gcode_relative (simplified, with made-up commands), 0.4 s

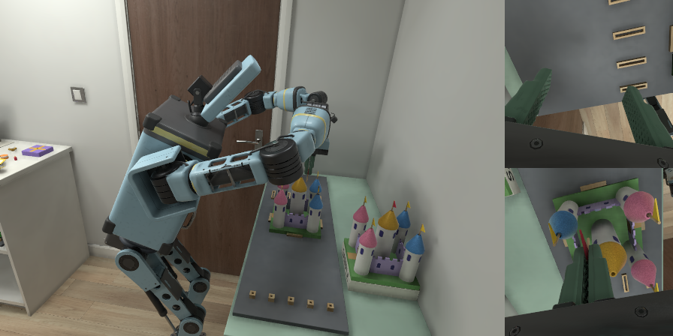R 495 -65 1136, 0 1 -100, -98 18 0, 2. L 577 286 1114, 0 0 -100, -58 -82 0, 74. Base. Camera 258 -1063 1570, 4 92 -40, 100 -2 5

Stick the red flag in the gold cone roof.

T1 G91 G1 X-4.5 Y62.4 Z6.7 A-0.7 B0.1 C0.0 S0.5
